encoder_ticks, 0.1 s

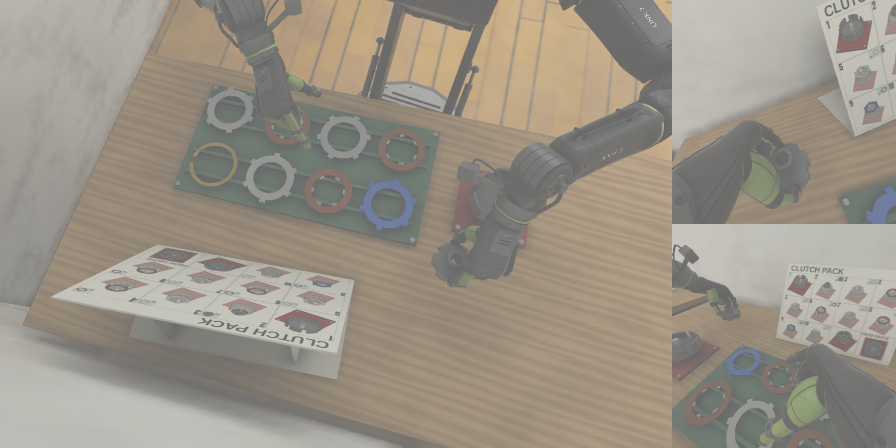R joints 50 54 -38 123 75 -67 55, 438 -111 141, -13 56 -82, 97 24 1, 72, tips 15 -12 123, 16 106 124, 6 44 74, -10 40 67, -21 39 60. L joints 84 53 -80 96 63 -62 66, 597 227 109, 7 -30 -95, -98 -21 -1, 37, tips 15 -11 124, 15 -81 125, 6 -45 63, -10 -43 56, -22 -41 51. Torso joints 378. Base. Camera 826 120 881, -27 -14 -95, -37 93 -3
2622,2658,1612,3451,2899,1286,2670,72,15,-12,123,16,106,124,6,44,74,-10,40,67,-21,39,60,3004,2646,1143,3135,2767,1344,2793,37,15,-11,124,15,-81,125,6,-45,63,-10,-43,56,-22,-41,51,378,0,0,2048

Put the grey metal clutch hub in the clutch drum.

2623,2656,1610,3449,2897,1285,2670,72,15,-12,123,16,106,124,6,44,74,-10,40,67,-21,39,60,3005,2646,1144,3132,2771,1344,2790,22,17,-30,122,17,-63,123,6,-46,63,-10,-44,55,-21,-41,51,379,-18,-43,2095
